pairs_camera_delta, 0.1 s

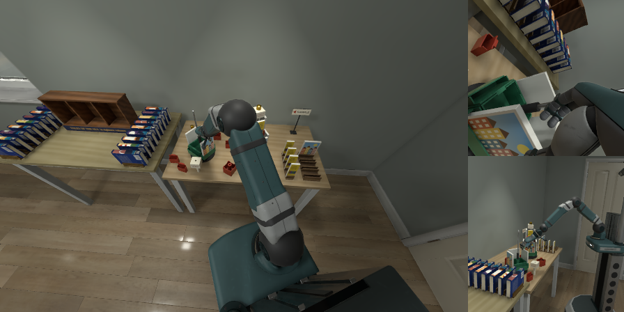R -172 -115 964, 19 27 94, -81 -50 31, 47, tips 15 16 124, 22 78 125, 4 77 125. Base. Head -19 50. Camera 873, 0 -64 -77

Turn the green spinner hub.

position x=+16 y=-22 z=-41 rotation rx=-4.9 ry=+0.7 rz=+9.9 grip=+1 thumb thumb_x=+0 thumb_y=-1 thumb_z=+0 index index_x=+0 index_y=+1 index_z=+0 middle middle_x=+0 middle_y=+1 middle_z=+0 | base forward=+0 left=+0 turn_left=+0.0 | head pan=-0.1 tilt=+0.0
